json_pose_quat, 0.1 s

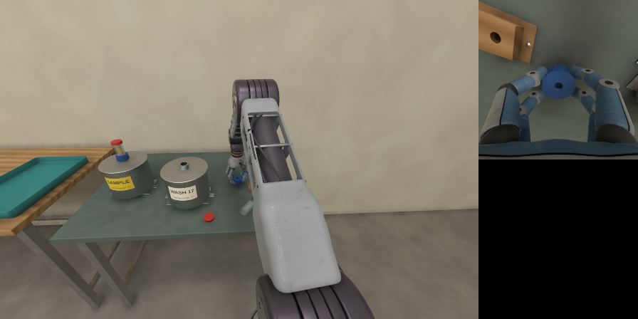R 867 -367 35, 0 0 -100, 29 96 0, 32, tips 19 -23 146, 18 25 146, -18 24 146, -18 -22 146. Base. Head -42 31. Camera 297 130 613, 64 -57 -52, -67 -75 0
{"arm": {"position": [0.867, -0.367, 0.035], "rotation": [0.001, 0.149, 0.989, -0.002], "gripper": 0.032, "thumb": [0.019, -0.023, 0.146], "index": [0.018, 0.025, 0.146], "middle": [-0.018, 0.024, 0.146], "ring": [-0.018, -0.022, 0.146]}, "base": [0.000, 0.000, 0.000], "head": [-0.729, 0.542]}

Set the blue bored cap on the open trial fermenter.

{"arm": {"position": [0.871, -0.355, 0.084], "rotation": [0.001, 0.093, 0.996, -0.002], "gripper": 0.017, "thumb": [0.018, 0.001, 0.136], "index": [0.018, -0.009, 0.131], "middle": [-0.018, -0.011, 0.130], "ring": [-0.018, 0.010, 0.131]}, "head": [-0.727, 0.543]}
